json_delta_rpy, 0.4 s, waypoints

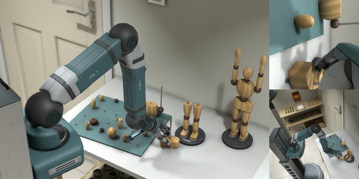R 589 10 32, 44 -47 -77, 73 69 0, 20, tips 15 22 124, 15 70 126, 6 44 67. Camera -395 -1052 1194, 51 67 -54, 80 -60 0

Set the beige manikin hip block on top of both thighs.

{"arm": {"position": {"x": 1.4, "y": -1.0, "z": 1.5}, "rotation": {"roll": 8.0, "pitch": 7.9, "yaw": -8.3}, "grip": 0.05, "thumb": {"thumb_x": 0.6, "thumb_y": 11.2, "thumb_z": -1.9}, "index": {"index_x": 1.3, "index_y": -11.1, "index_z": -2.2}, "middle": {"middle_x": 0.0, "middle_y": 0.0, "middle_z": -3.7}}}
